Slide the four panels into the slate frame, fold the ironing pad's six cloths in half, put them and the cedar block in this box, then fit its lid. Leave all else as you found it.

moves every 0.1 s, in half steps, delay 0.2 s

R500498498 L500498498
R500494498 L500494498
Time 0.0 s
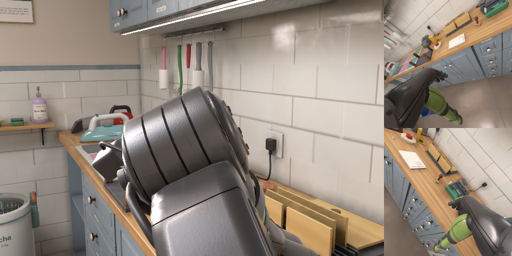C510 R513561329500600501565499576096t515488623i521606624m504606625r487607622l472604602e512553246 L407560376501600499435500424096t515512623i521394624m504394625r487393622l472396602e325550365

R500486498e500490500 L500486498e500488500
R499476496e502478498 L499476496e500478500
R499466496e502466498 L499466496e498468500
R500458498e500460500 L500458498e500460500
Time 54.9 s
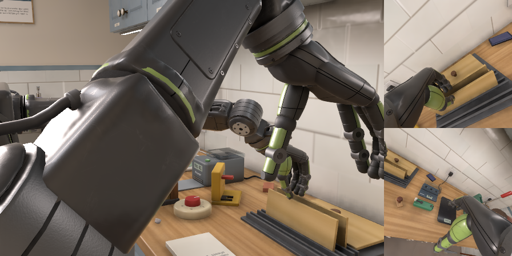C510 R535527349500600500598500521096t515488623i521606624m504606625r487607622l472604602e478522290 L558573459513599501412511454014t515467624i521439626m504439625r487438621l472436609e458527477

hold
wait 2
L496500501
L496502501
L496504501
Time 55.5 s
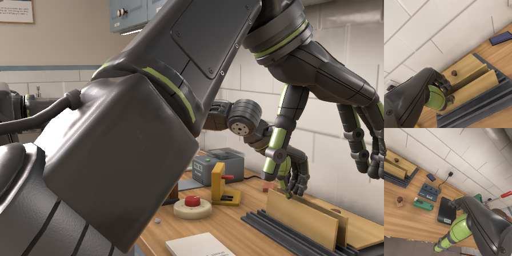C510 R535527349500600500598500521096t515488623i521606624m504606625r487607622l472604602e478522290 L558574459512599501412511454014t515467624i521439626m504439625r487438621l472436609e458527478

L498506500
L498508500500502500500
L496508501
L496508501
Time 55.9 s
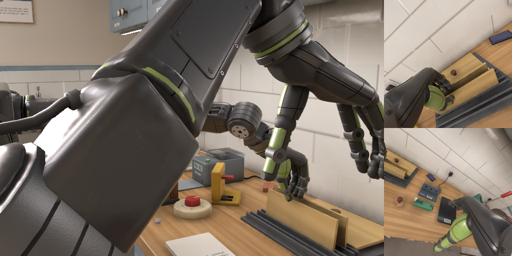C510 R535527349500600500598500521096t515488623i521606624m504606625r487607622l472604602e478522290 L558576459512599501411511455014t515467624i521439626m504439625r487438621l472436609e458528477

L496508501
L496508499
L494510499
L492510499
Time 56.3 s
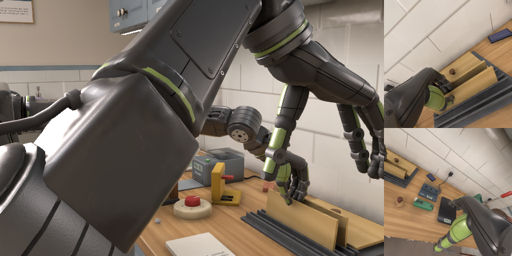C510 R535527349500600500598500521096t515488623i521606624m504606625r487607622l472604602e478522290 L558578459512599501411511455014t515467624i521439626m504439625r487438621l472436609e458529477

L492510499
L492514501498500502500
L498498502500500500500
L501498504498500502500
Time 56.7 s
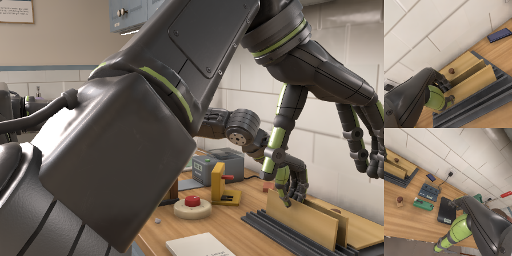C510 R534527349500600500598500521096t515488623i521606624m504606625r487607622l472604602e478522290 L557578459513599501411512455014t515467624i521439626m504439625r487438621l472436609e458530478

hold
hold
L494500499500500500500
hold
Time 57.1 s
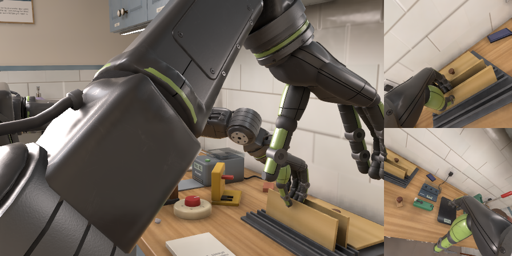C510 R535527349500600500598500521096t515488623i521606624m504606625r487607622l472604602e478522290 L558578459513599500411511455014t515467624i521439626m504439625r487438621l472436609e458530478

hold
L496500503
L494500501498500502500
L492500501
L490500500500498502500
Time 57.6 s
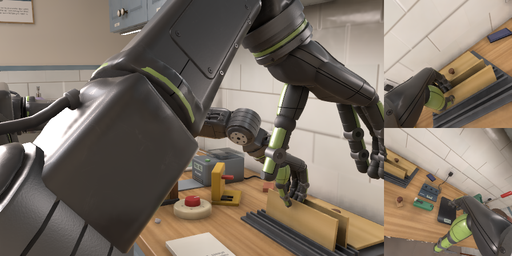C510 R535527349500600500598500521096t515488623i521606624m504606625r487607622l472604602e478522290 L558578459512599500411511455014t515467624i521439626m504439625r487438621l472436609e458530478

L492502499
L494504501
L494504501
L496504501
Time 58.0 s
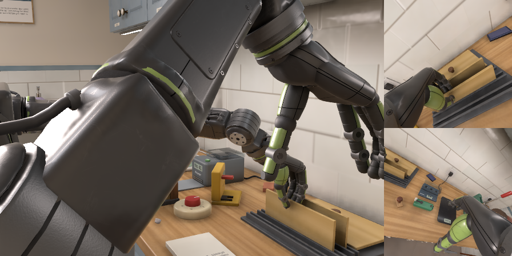C510 R535527349500600500598500521096t515488623i521606624m504606625r487607622l472604602e478522290 L557579458511599501411510455014t515467624i521439626m504439625r487438621l472436609e458530478

L496504501
L496506501
L496506501
hold
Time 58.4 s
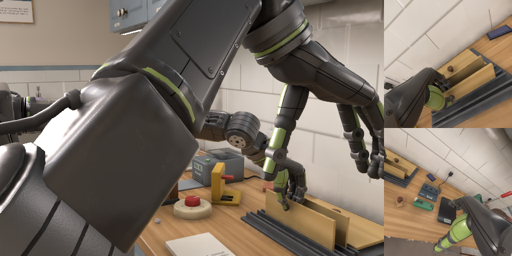C510 R535527349500600500598500521096t515488623i521606624m504606625r487607622l472604602e478522290 L557581458511599501412510455014t515467624i521439626m504439625r487438621l472436609e458531478

hold
L498498500
hold
L496498501
Lt500497500i500505500m500504500r500503500l500504500
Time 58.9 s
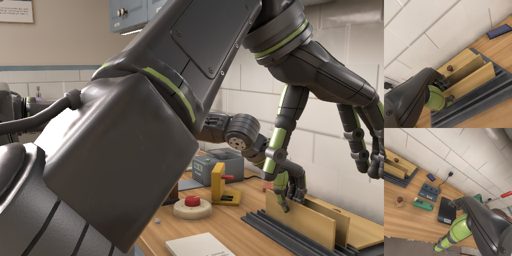C510 R535527349500600500598500521096t515488623i521606624m504606625r487607622l472604602e478522290 L557582458511599501411510455014t515467624i521439626m504439625r487438621l472436609e458531478

Lt500496500i500506500m500505500r500505500l500505500
Lt500496500i500507500m500506500r500505500l500505500
Lt500496500i500507499m500506500r500505500l500505500
Lt499496500m500506500r500505500l500505500
